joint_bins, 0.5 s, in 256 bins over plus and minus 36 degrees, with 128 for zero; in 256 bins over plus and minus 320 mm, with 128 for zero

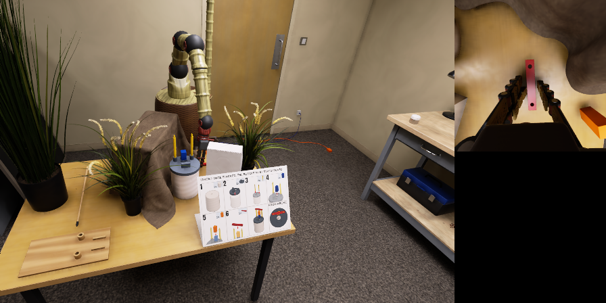R joints -34 27 47 81 -18 26 113, 501 268 22, 6 -12 -99, -90 -44 0, 35. Torso joints 235. Base. Camera 1749 576 943, -84 -9 -54, -16 98 7

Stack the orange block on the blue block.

128 97 129 155 148 114 104 85 128 128 128 128
